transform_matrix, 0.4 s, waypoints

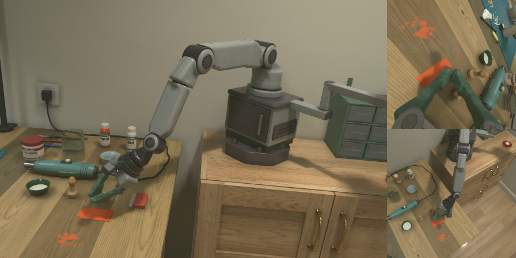R 602 -55 52, 55 -42 -73, -14 -90 41, 2. Camera 1016 721 601, -65 -67 -37, -74 67 8
matrix: 0.824 -0.141 0.548 0.602 0.123 -0.901 -0.416 -0.055 0.553 0.410 -0.725 0.052; gripper: 0.002

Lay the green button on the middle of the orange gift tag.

matrix: 0.818 -0.154 0.554 0.606 0.109 -0.905 -0.411 -0.057 0.565 0.396 -0.724 0.022; gripper: 0.000
